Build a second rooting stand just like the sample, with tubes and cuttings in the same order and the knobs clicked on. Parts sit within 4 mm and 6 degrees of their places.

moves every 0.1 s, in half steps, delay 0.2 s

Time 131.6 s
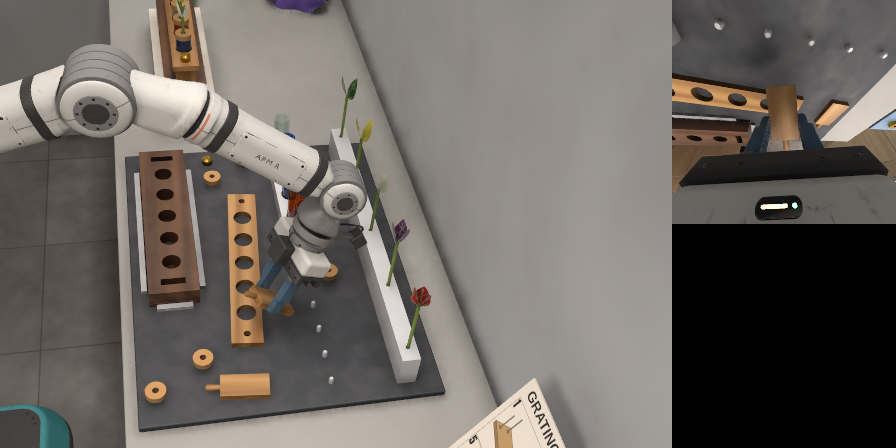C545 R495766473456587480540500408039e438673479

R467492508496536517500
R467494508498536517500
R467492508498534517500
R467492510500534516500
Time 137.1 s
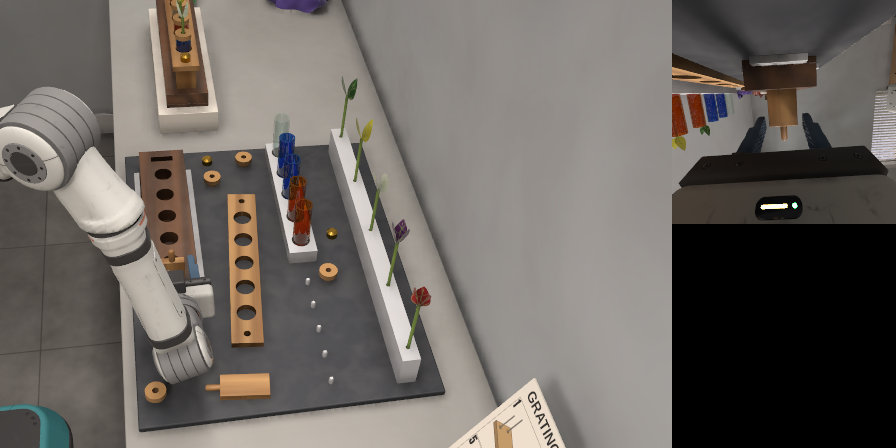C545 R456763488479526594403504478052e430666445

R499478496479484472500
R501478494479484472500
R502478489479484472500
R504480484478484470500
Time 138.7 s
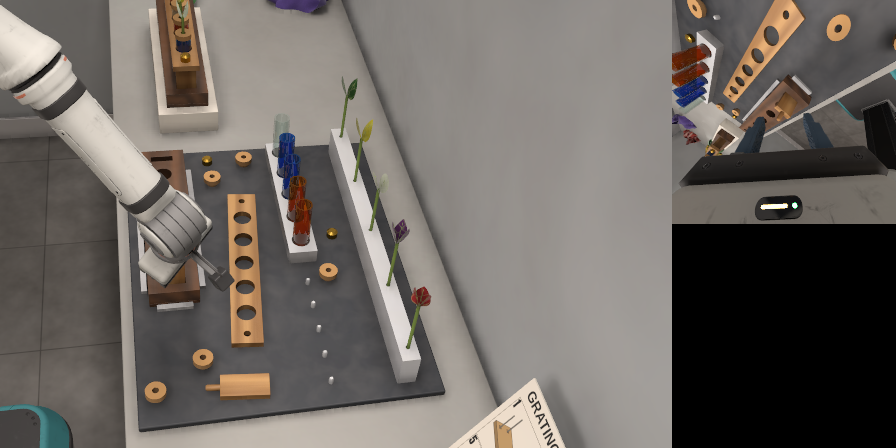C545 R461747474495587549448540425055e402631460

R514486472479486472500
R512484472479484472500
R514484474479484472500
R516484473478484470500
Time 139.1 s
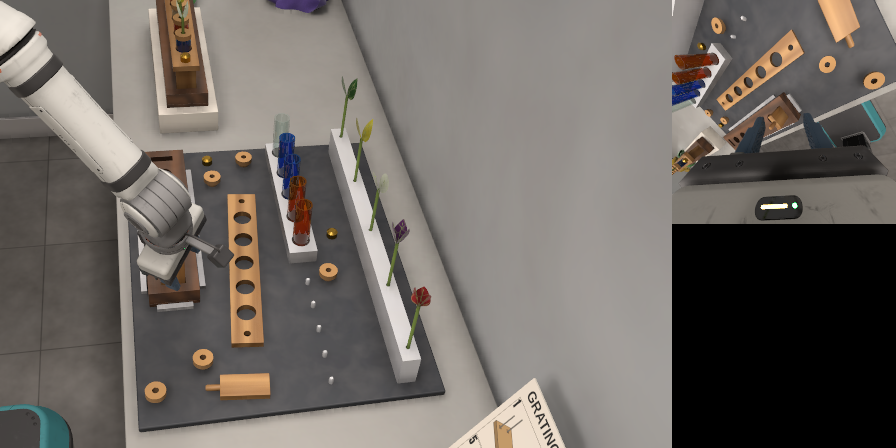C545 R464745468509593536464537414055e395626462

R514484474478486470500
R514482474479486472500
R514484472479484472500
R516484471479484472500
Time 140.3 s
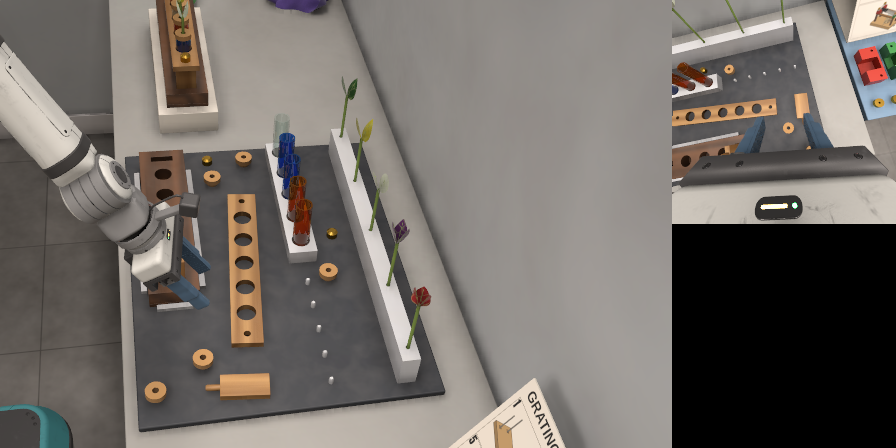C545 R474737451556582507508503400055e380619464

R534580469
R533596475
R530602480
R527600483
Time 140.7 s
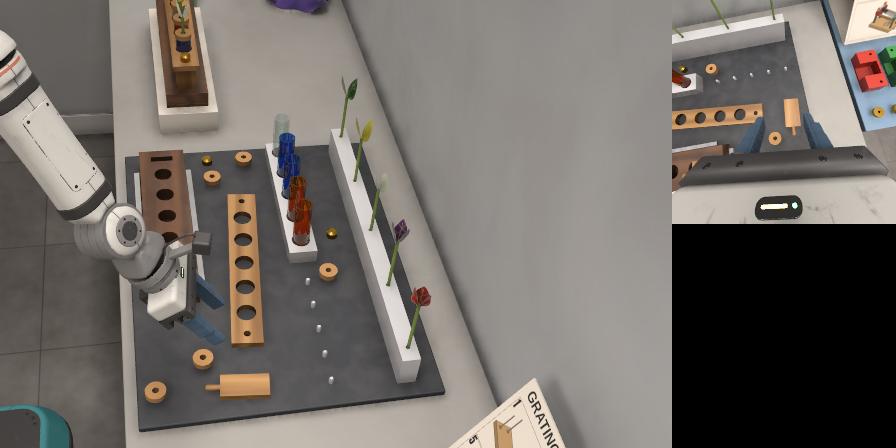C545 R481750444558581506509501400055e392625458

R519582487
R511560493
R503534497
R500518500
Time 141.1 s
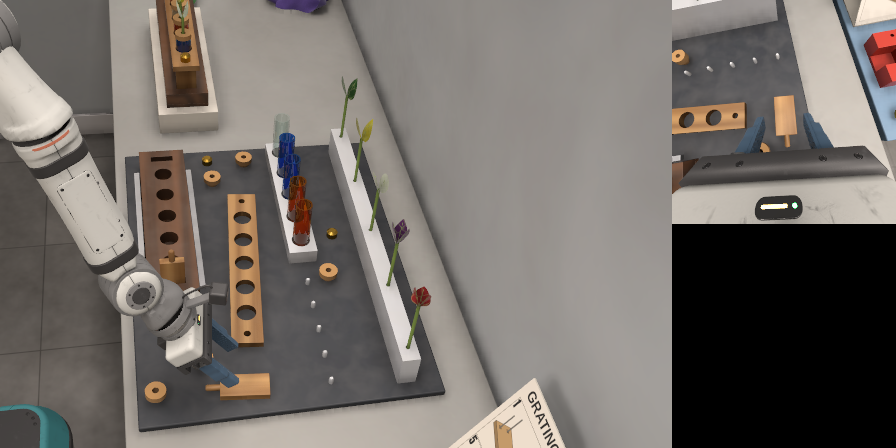C545 R486769441558581506509500400055e409638452

hold
R500502500
hold
hold
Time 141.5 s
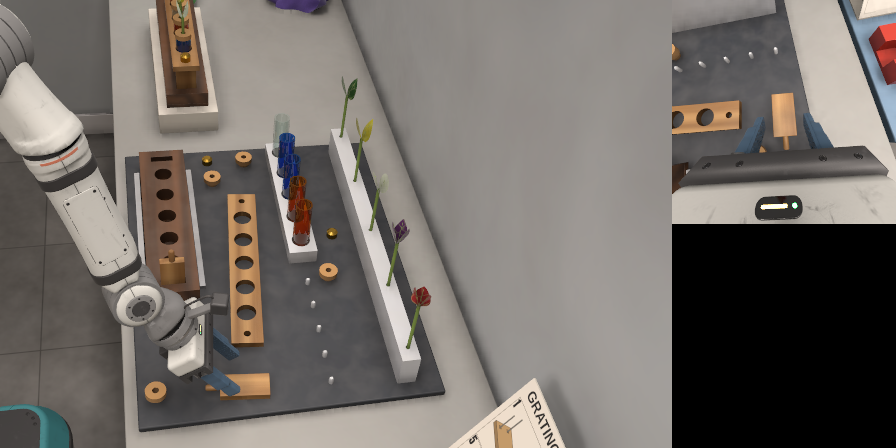C545 R486772441559581506509500400055e413642451

hold
R500510502
R502522501
R502534501
R502536500
R500530500
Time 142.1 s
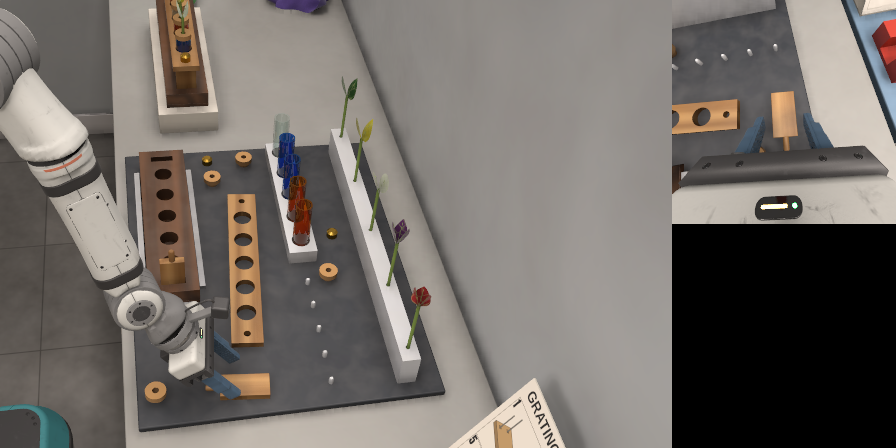C545 R486776441559581506509500400055e415643450

R500518500
R500508500
hold
hold
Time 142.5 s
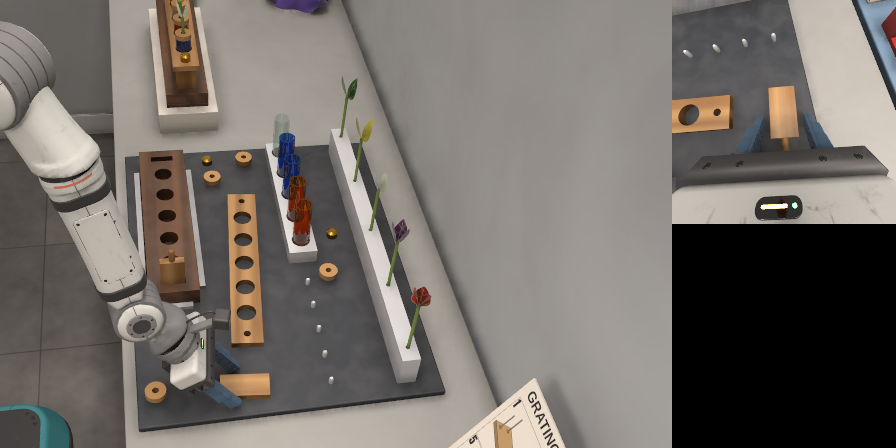C545 R487781441559581506509500400055e418648449

R500500500500500500460
R500498500500500500460
R500498500500500500460
R500500500500500500460
R500500500500500500460
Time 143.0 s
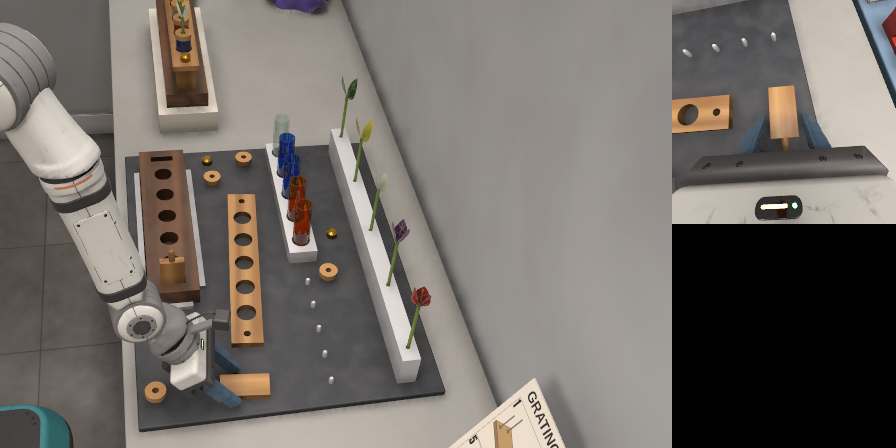C545 R487781441559581506509500400047e419648449

R500500500500500500490
R500500500500500500490
R500500500500500500490
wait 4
R498480500
R498454500
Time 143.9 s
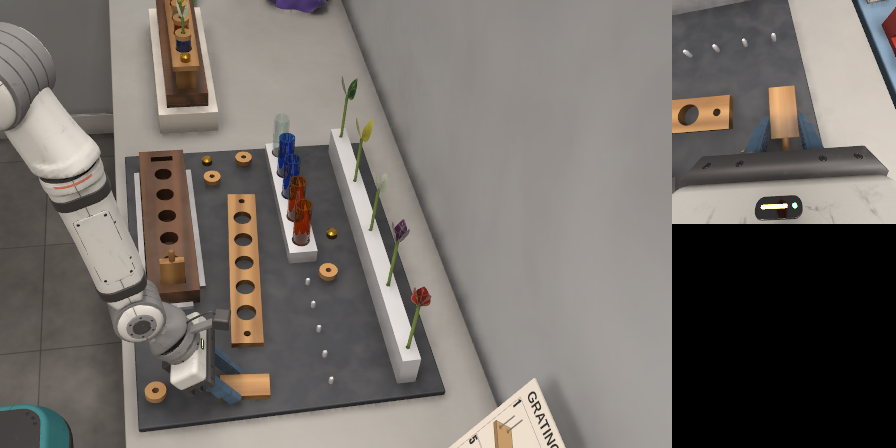C545 R487781441559581506509500400039e419648449

R499420502
R499398504
R498386509
R495386514
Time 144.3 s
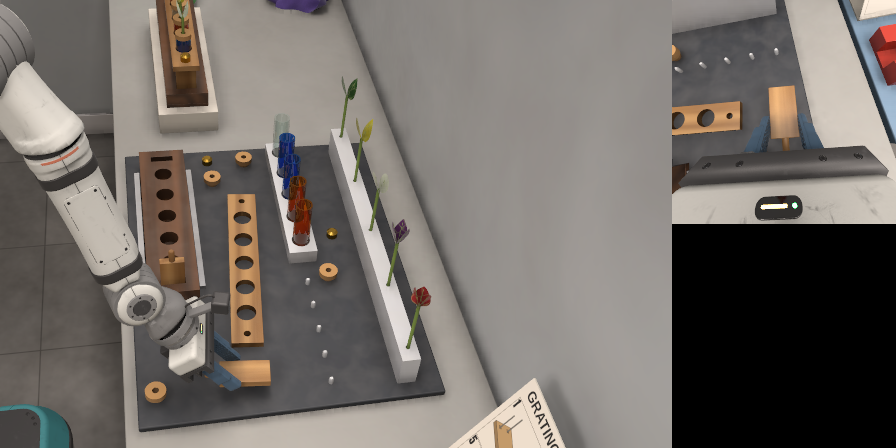C545 R486769441559581506509500400039e413642451

R493388522
R491392529
R486402536
R485414547
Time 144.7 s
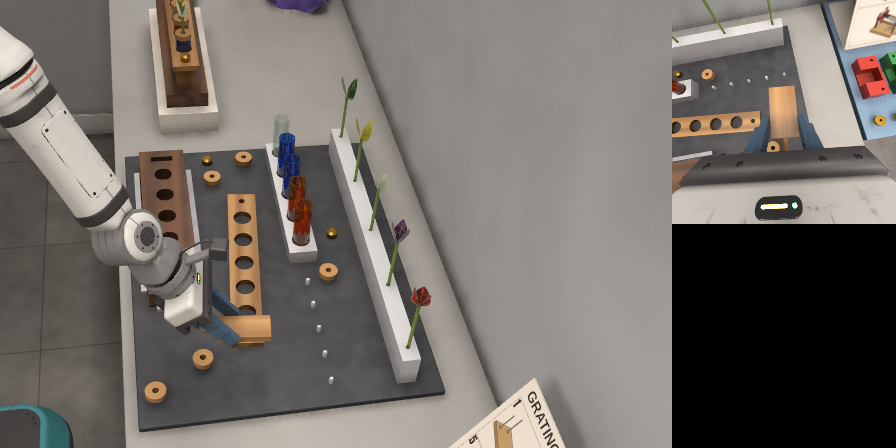C545 R485746445559581506509500400039e397628458

R480430562
R475444574
R471466583
R471486590502500501500
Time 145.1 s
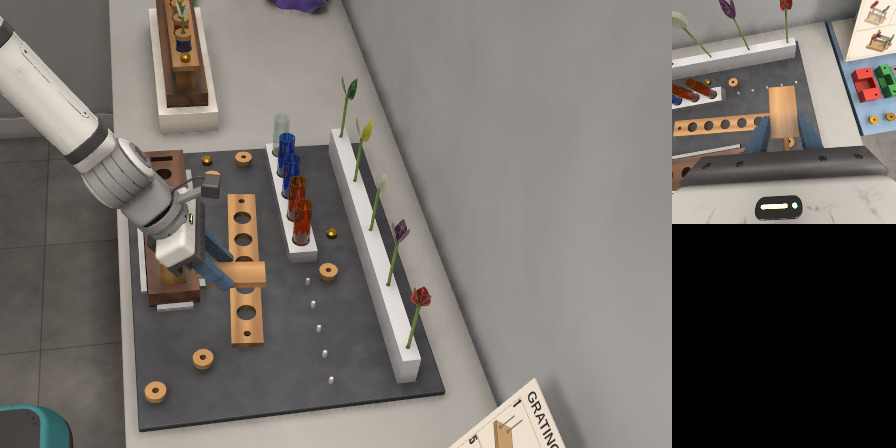C545 R481729456558581505509500400039e381620465

R469506590505504505500
R470518586509510512500
R471522575515516519500
R474524564518520524500
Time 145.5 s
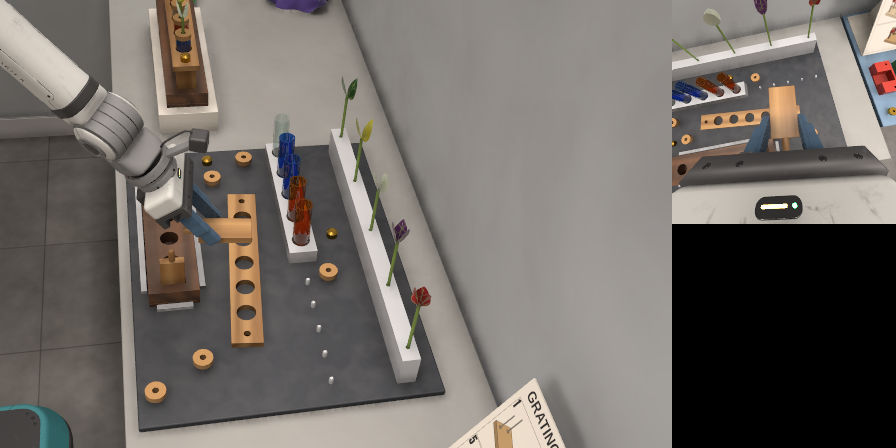C545 R475727474557582506507502400039e373617472

R475524558521522526500
R475522558521522528500
R475522560521522528500
R475522560521522528500
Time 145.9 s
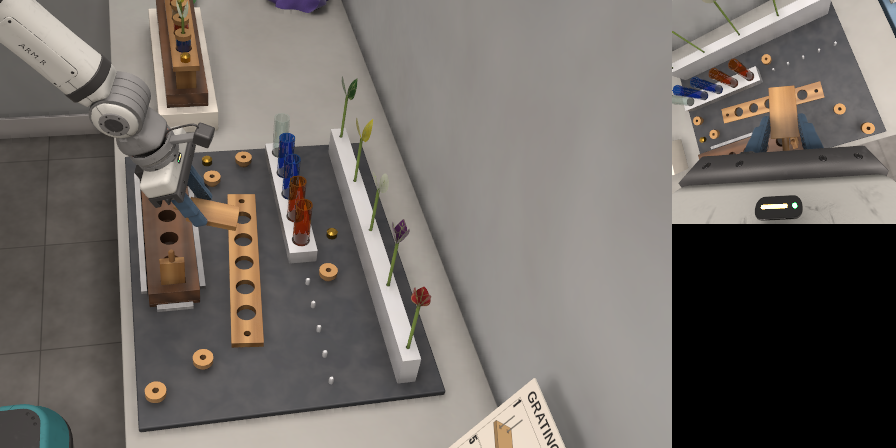C545 R469732488543590510491515401039e375617475

R475522560521522526500
R474522560519522526500
R476520561519522526500
R476520561521522528500
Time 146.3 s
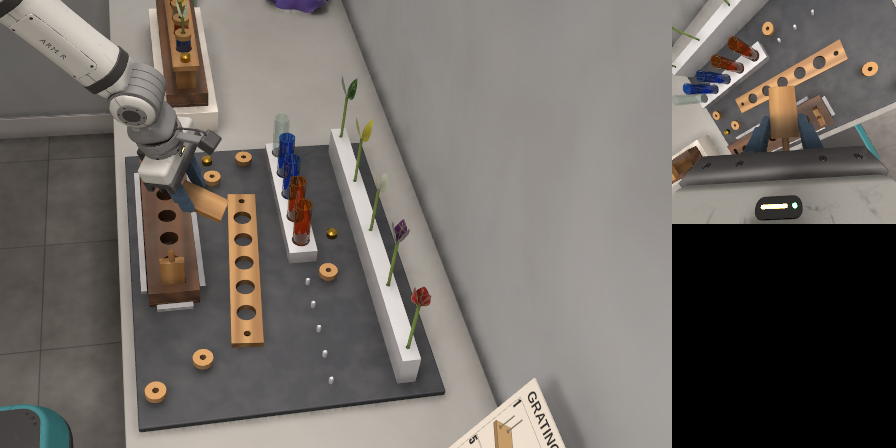C545 R464737500527595517472525407039e380619478

R475520560521522528500
R475520560521522526500
R475520560521522526500
R476518561521522526500
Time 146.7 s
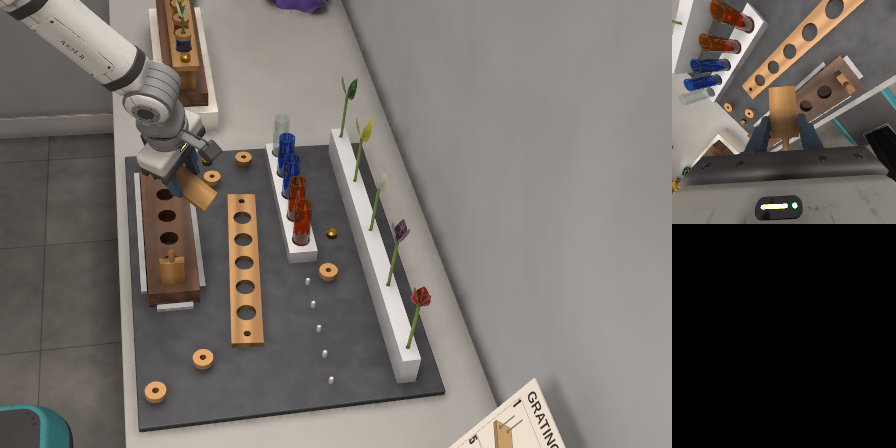C545 R459741513512595528452530418039e386621481

R478518561521522526500
R475518560521520526500
R475518560521522528500
R478518561521522528500
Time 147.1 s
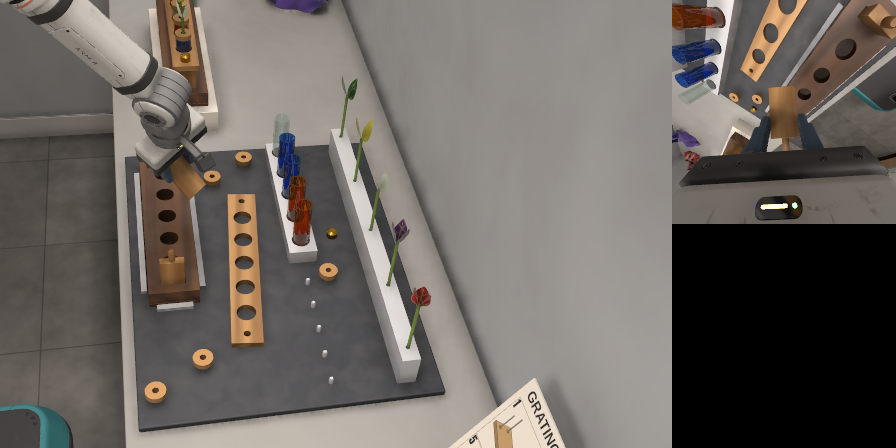C545 R454745526500592540434530431039e391625485

R478518561521522526500
R478518561521522526500
R478516561519522526500
R480518561519522526500
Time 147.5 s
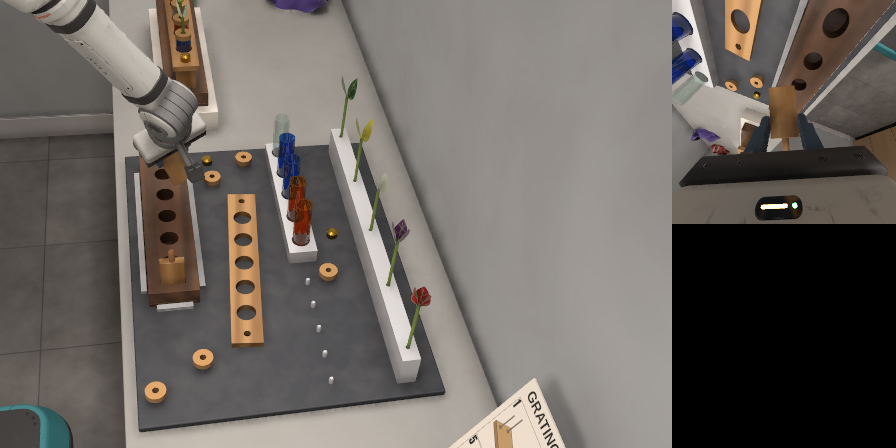C545 R450749539490584554419525447039e398629489

R480518561521522526500
R479518559521522526500
R479518557521522526500
R481520556521522526500
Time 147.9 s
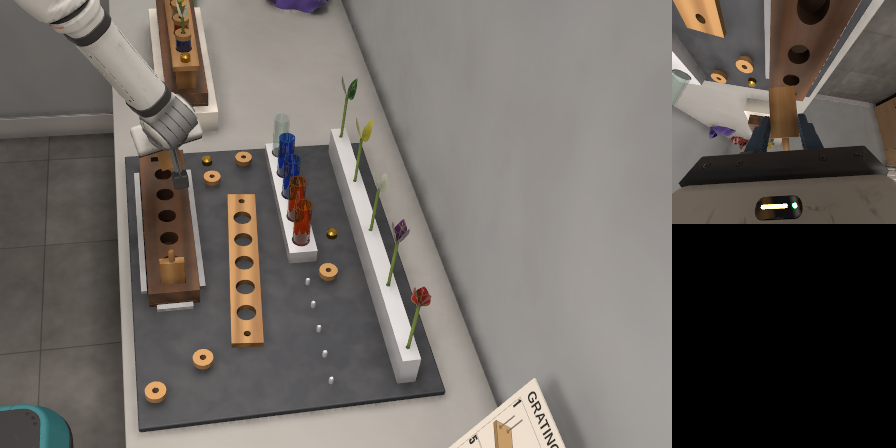C545 R445754553485571569407512466039e405635495

R486518545515518521500
R491514529512512516500
R494510516506508509500
R496510507503504503500
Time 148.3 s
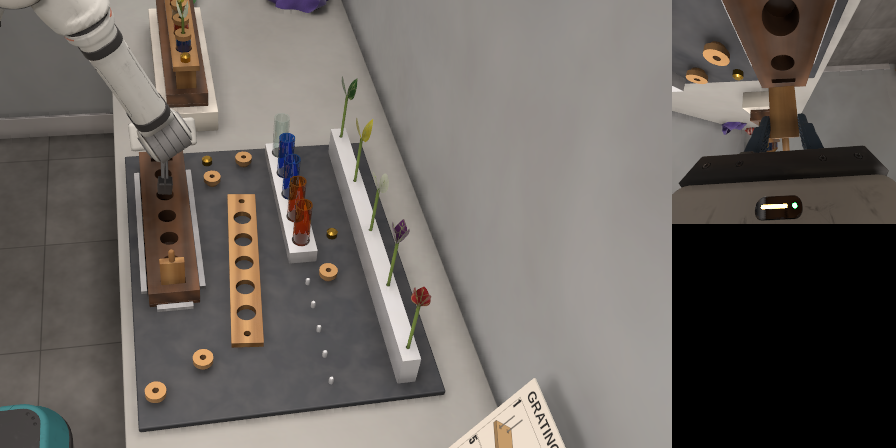C545 R442757562484561578402502478039e409640499

hold
hold
hold
hold
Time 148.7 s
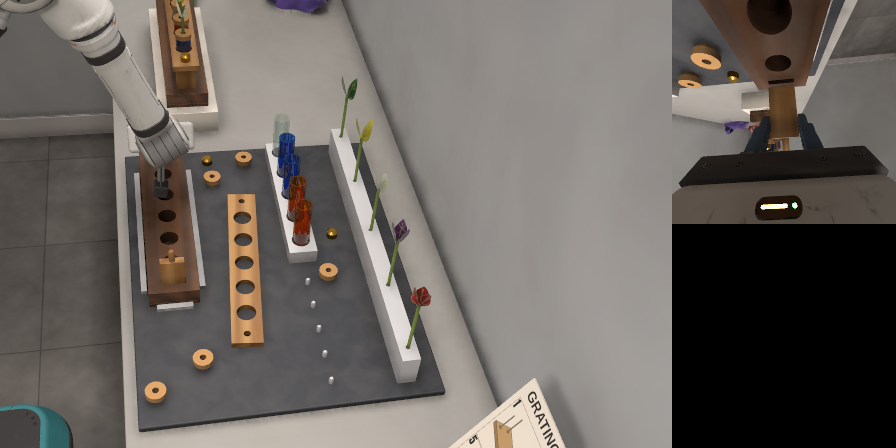C545 R441759563484559579402500481039e411642500

hold
R501510498
R501522498
R502532500
R500534500
R500532500
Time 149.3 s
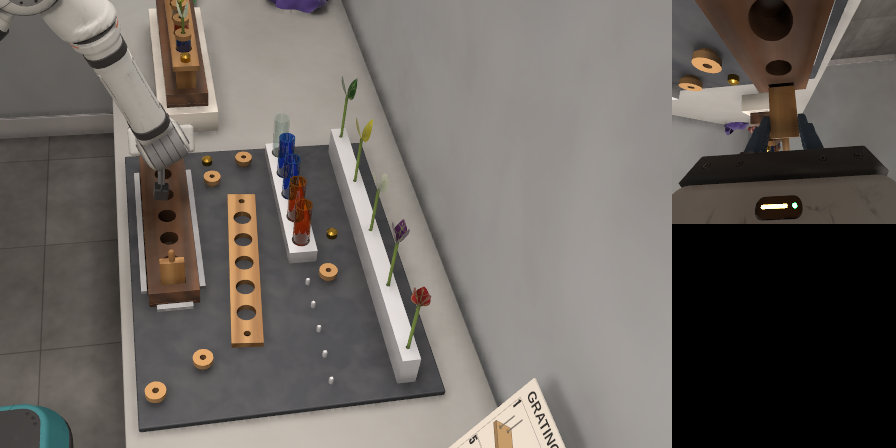C545 R442761563484559579402500481039e413643501

R500526498
R500514498500500500500
hold
hold
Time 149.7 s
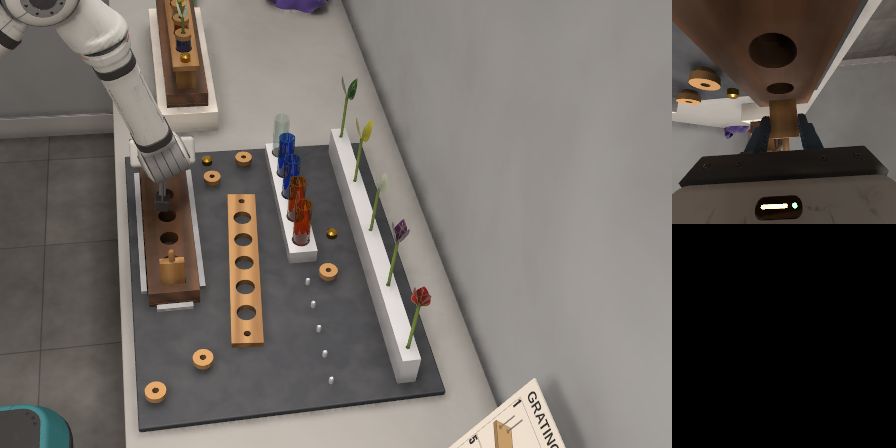C545 R442768563484559579402500481039e417649502

R500500500500500500513
hold
hold
hold
hold
